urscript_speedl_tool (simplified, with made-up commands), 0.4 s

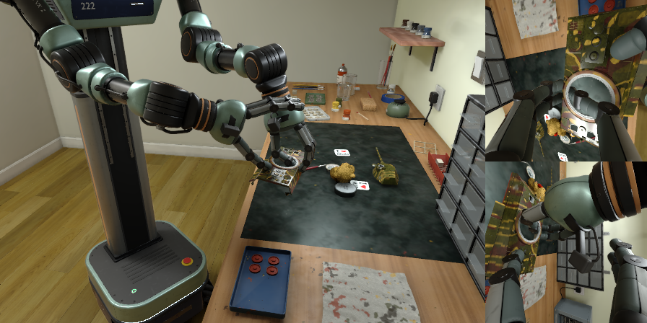R 71 269 649, 90 37 23, 38 -92 -2, 126, tips 0 -75 146, 12 74 147, -12 74 147. L 121 357 689, 32 92 -20, -86 38 35, 0, tips 0 8 144, 12 -9 146, -12 -9 146. Camera 510, -1 45 89, 100 2 0

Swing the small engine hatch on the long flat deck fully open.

right: speedl(in_tool([-0.011, 0.012, 0.015, 0.00, 0.00, 0.00]), a=5)
right: rq_move(0)
right: set_thumb([0.000, 0.000, 0.000])
right: set_index([0.000, 0.000, 0.000])
right: set_middle([0.000, 0.000, 0.000])
left: speedl(in_tool([0.000, 0.000, 0.000, 0.00, 0.00, 0.00]), a=5)
left: rq_move(255)
left: set_thumb([0.000, 0.000, 0.000])
left: set_index([0.000, 0.000, 0.000])
left: set_middle([0.000, 0.000, 0.000])
